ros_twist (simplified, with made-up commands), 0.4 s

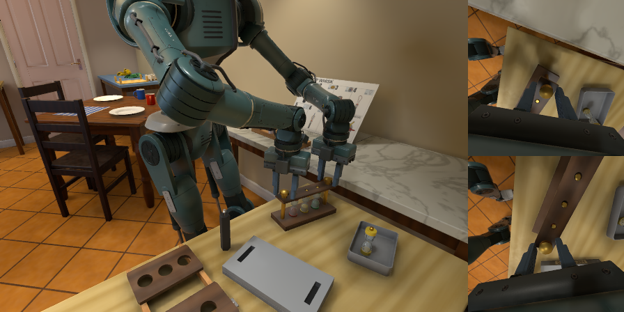R 367 -89 105, 2 -1 -100, 100 5 2, 38. L 455 44 105, -1 0 -100, 96 -30 -1, 38. Base. Camera 550 -672 483, -46 79 -41, 86 51 -1

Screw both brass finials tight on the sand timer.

right_twist: {linear: {x: 0.000, y: 0.001, z: 0.002}, angular: {x: -0.02, y: -0.01, z: 1.10}}
right_gripper: {position: 0.000}
left_twist: {linear: {x: 0.000, y: -0.001, z: -0.002}, angular: {x: 0.01, y: 0.00, z: 1.10}}
left_gripper: {position: 0.000}
cmd_vel: {linear: {x: 0.000, y: 0.000}, angular: {z: 0.000}}
